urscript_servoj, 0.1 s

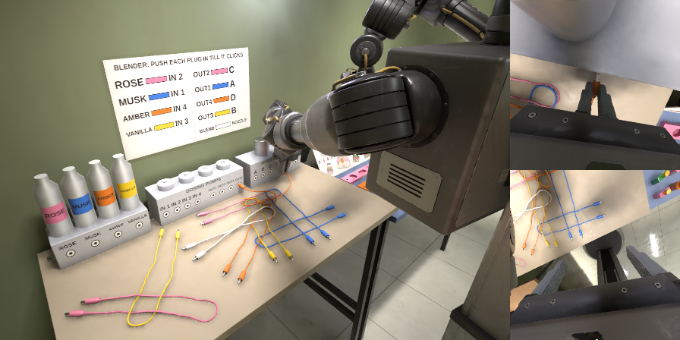R joints 122 -6 -91 121 -69 24 -138, 315 36 312, 0 0 -100, 0 -100 0, 110. L joints 64 -7 -43 34 -73 -62 117, 663 44 47, 21 5 -98, 23 -97 0, 11. Torso joints 794. Camera -246 603 590, 81 -38 -45, -44 -90 -2
servoj([2.1255, -0.1066, -1.5866, 2.1140, -1.1997, 0.4255, -2.4144]) # right
rq_move(0) # right
servoj([1.1097, -0.1193, -0.7573, 0.5965, -1.2657, -1.0855, 2.0391]) # left
rq_move(228) # left
set_torso([0.794])

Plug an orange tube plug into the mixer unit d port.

servoj([2.1232, -0.1079, -1.5887, 2.1140, -1.1994, 0.4223, -2.4141]) # right
servoj([1.0989, -0.1239, -0.7195, 0.5846, -1.2180, -1.1190, 1.9718]) # left
rq_move(255) # left
set_torso([0.795])
